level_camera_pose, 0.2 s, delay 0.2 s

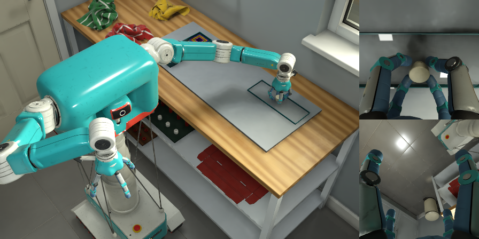R -218 1072 716, 0 100 0, 74 0 67, 126, tips 0 -73 123, 72 0 123, 0 72 123, -72 0 123. L 442 1421 1398, 0 100 0, 100 0 -7, 32, tips 0 22 124, 24 0 123, 0 -23 124, -23 0 123. Base. Camera 1459, -1 75 67, 100 2 0
R446768429500600500574500567126t500500500i500500500m500500500r500500500 L611855600500600500600500493032t500500500i500500500m500500500r500500500 B500500500

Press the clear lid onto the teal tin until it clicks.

L611856599500600500600500492007t500487494i482500492m500518492r518500492
